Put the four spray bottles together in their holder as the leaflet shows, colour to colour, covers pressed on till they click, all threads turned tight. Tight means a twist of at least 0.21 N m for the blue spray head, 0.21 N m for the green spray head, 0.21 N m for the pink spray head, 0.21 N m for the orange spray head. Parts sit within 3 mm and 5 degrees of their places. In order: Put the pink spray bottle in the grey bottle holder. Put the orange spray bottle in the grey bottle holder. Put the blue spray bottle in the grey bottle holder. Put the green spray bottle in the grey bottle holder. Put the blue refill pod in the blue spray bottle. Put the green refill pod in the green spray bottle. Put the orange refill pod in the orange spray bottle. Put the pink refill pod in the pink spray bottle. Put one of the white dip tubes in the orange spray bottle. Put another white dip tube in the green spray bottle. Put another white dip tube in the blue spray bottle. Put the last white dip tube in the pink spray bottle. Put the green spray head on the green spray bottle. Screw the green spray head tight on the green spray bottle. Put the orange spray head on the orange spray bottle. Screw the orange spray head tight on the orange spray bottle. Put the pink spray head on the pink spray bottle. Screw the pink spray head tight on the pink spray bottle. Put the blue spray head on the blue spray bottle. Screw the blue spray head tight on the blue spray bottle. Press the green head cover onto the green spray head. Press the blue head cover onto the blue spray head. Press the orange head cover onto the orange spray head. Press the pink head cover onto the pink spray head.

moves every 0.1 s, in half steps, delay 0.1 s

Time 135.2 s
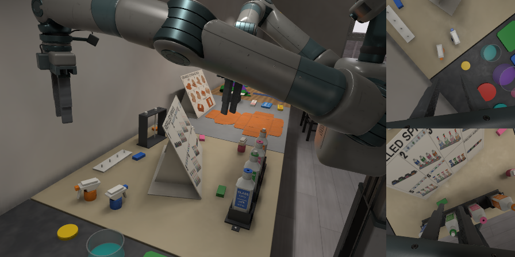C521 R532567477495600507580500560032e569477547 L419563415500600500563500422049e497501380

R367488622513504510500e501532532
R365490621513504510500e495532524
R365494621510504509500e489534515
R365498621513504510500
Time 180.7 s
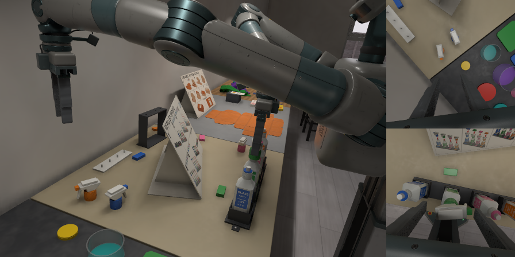C521 R561590452500600500509500600111e552489530 L419563415500600500563500422049e497501381

R504500500500340500500
R503500501500340500500e487544516
R503498501500340500475
R503498501500354500500
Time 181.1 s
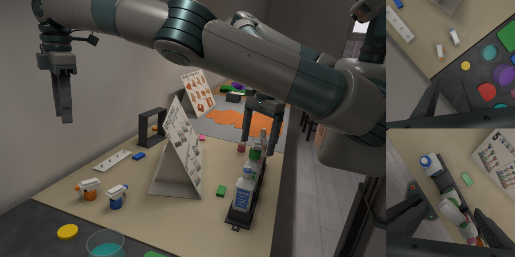C521 R562590452501600500431500573111e550496532 L419563415500600500563500422049e497502380

R503498501500374500460e490536513
R503500503501412502460
R503500501499448503460
R503498501501476502460
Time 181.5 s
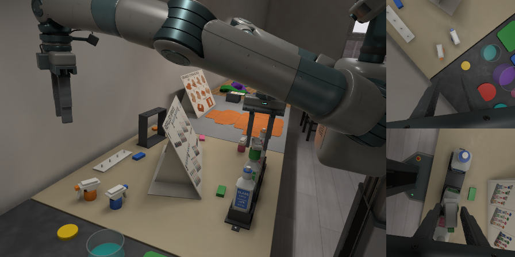C521 R562590452500600500402500518032e549500533 L419563415500600500563500422049e497501380

R503498501500492500490
R503498501500498500490
R503498501500500500490
hold
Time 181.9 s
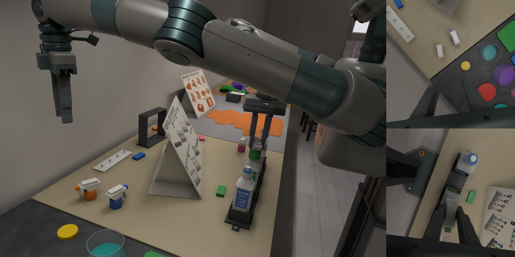C521 R561590452500600500401500511027e549500533 L419563415500600500563500422049e497501380

hold
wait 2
R503498501500530500500
R503498501500562500500e505486502
R504498500500602500500
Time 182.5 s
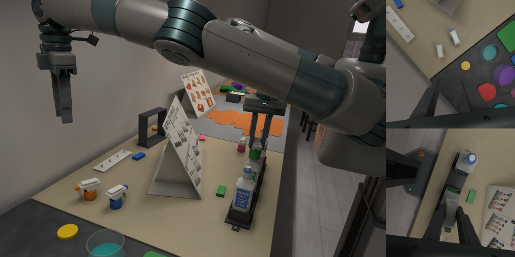C521 R561590452500600500403500522027e549499532 L419563415500600500563500422049e497501380

R504498500500628500500e511468495
R504500500500646500500
R503500501500656500500e514460492
R503500501500660500500
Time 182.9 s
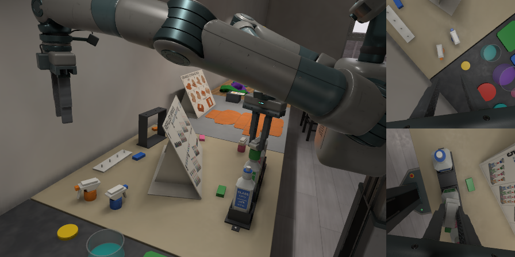C521 R562590452500600500441500580027e551494531 L419563415500600500563500422049e497501380

R503500501500660500500
R503500503500660500500e515460489
R503498503500660500500
R503498503501662502500e519452483
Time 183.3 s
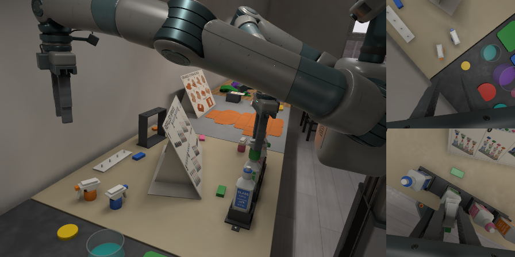C521 R561590452500600500521500598027e553487529 L419563415500600500563500422049e497501380

R503498501501664502500
R503498501500666500500e521450474
R503500501500668500500
R503498501500668500500e524446470
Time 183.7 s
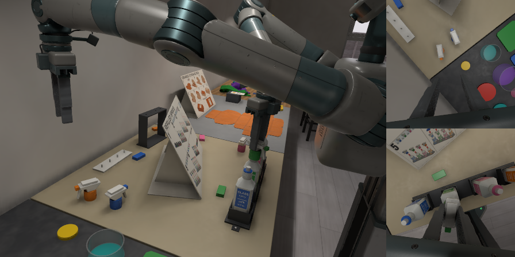C521 R561590452500600500588500547027e556480525 L419563415500600500563500422049e497501380

R503498501500668500500
R504498500500668500500e527446462
R504498500500668500500
R505498502500668500500e534442453
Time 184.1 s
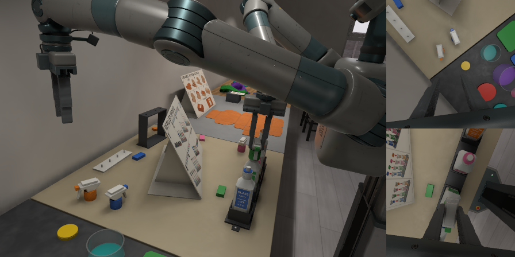C521 R561590452500600500592500461027e560471519 L419563415500600500563500422049e497501380

R505498502500668500500
R503498503500668500500e540440441
R503498501500668500500
R503500501500668500500e545440427
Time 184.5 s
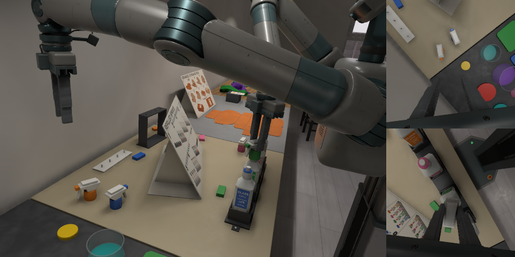C521 R562590453500600500528500404027e566461510 L419563415500600500563500422049e497501381

R504500500500668500500
R504498500500668500500
R504498500500668500500
R503498501499668498500
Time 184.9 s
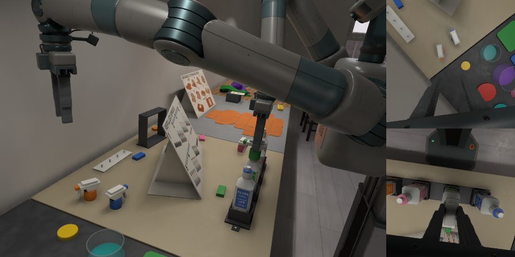C521 R562590452500600500443500418027e575451496 L419563415500600500563500422049e497502381

R503498501499668498500
R503498501499654498500
R503500501500632500535
R503500501500594500500
